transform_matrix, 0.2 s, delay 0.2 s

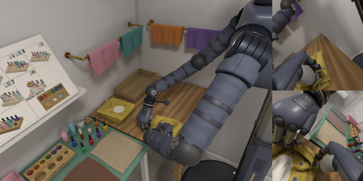R 461 130 37, -2 -14 -99, 13 98 -14, 0, tips 17 39 125, 22 54 127, 8 52 125, -13 47 122, -28 49 109. L 326 145 38, -3 -34 -94, 9 94 -34, 0, tips 15 -36 124, 22 -50 126, 4 -50 126, -13 -47 121, -28 -49 109. Base. Camera 95 819 858, 43 -70 -58, -88 -47 -8
right matrix: -0.991 0.134 -0.021 0.461 0.136 0.981 -0.139 0.130 0.002 -0.140 -0.990 0.037; gripper: 0.000; thumb: 0.017 0.039 0.125; index: 0.022 0.054 0.127; middle: 0.008 0.052 0.125; ring: -0.013 0.047 0.122; little: -0.028 0.049 0.109
left matrix: -0.995 0.094 -0.033 0.326 0.100 0.936 -0.336 0.145 -0.001 -0.338 -0.941 0.038; gripper: 0.000; thumb: 0.015 -0.036 0.124; index: 0.022 -0.050 0.126; middle: 0.004 -0.050 0.126; ring: -0.013 -0.047 0.121; little: -0.028 -0.049 0.109
base: 0.000 0.000 0.000

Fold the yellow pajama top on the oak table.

right matrix: -0.991 0.135 -0.017 0.465 0.136 0.985 -0.104 0.127 0.003 -0.105 -0.994 0.036; thumb: 0.021 0.084 0.098; index: 0.019 0.026 0.113; middle: 0.005 0.040 0.119; little: -0.028 0.048 0.109
left matrix: -0.995 0.094 -0.033 0.321 0.100 0.937 -0.335 0.144 -0.001 -0.337 -0.942 0.037; thumb: 0.021 -0.078 0.100; index: 0.018 -0.026 0.113; middle: 0.005 -0.035 0.118
